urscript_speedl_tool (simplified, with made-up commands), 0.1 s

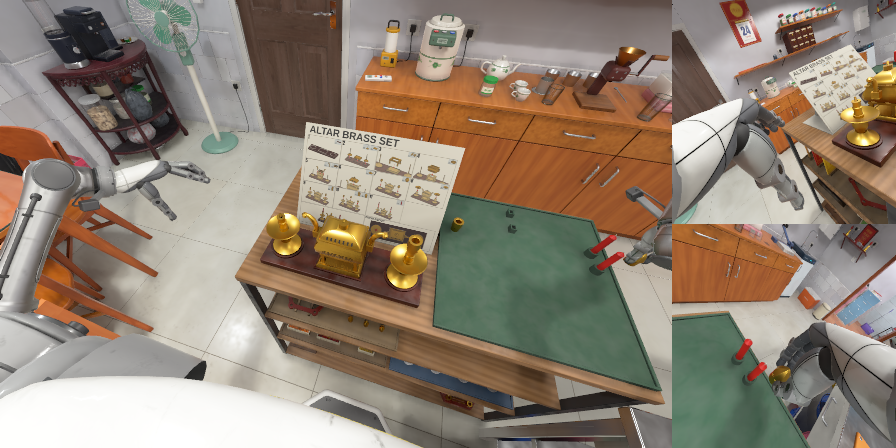R 700 523 327, 1 100 0, 98 -1 21, 20, tips 16 34 133, 25 72 135, 7 69 136, -11 46 60. L -374 475 474, 44 89 12, -55 38 -75, 104, tips 9 10 133, 25 -112 135, 6 -113 135, -11 -113 131. Base. Camera 653, 0 77 63, 100 0 0

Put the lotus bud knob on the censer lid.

right: speedl(in_tool([-0.005, -0.003, -0.012, 0.00, 0.00, 0.00]), a=5)
right: rq_move(243)
right: set_thumb([0.000, 0.000, 0.000])
right: set_index([0.000, 0.000, 0.000])
right: set_middle([0.000, 0.000, 0.000])
right: set_ring([0.000, 0.000, 0.000])
left: speedl(in_tool([0.000, 0.000, 0.000, 0.00, 0.00, 0.00]), a=5)
left: rq_move(0)
left: set_thumb([0.000, 0.000, 0.000])
left: set_index([0.000, 0.000, 0.000])
left: set_middle([0.000, 0.000, 0.000])
left: set_ring([0.000, 0.000, 0.000])
set_base([0.000, 0.000, 0.00])
